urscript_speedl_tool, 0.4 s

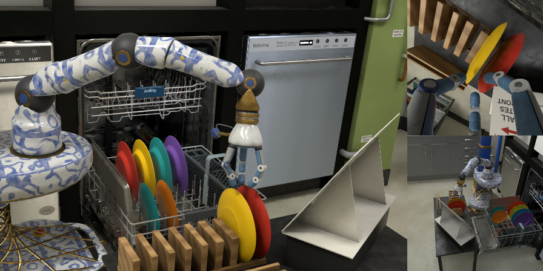R 138 592 1234, -1 96 -27, 89 14 44, 35, tips 0 -25 147, 22 13 147, -22 12 147. Base. Camera 1264, 2 36 93, 100 -6 0

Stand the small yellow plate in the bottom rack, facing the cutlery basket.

speedl(in_tool([0.005, 0.000, 0.023, 0.00, 0.00, 0.00]), a=5)
rq_move(193)
set_thumb([0.000, 0.000, 0.000])
set_index([0.000, 0.000, 0.000])
set_middle([0.000, 0.000, 0.000])
set_base([0.000, 0.000, 0.000])
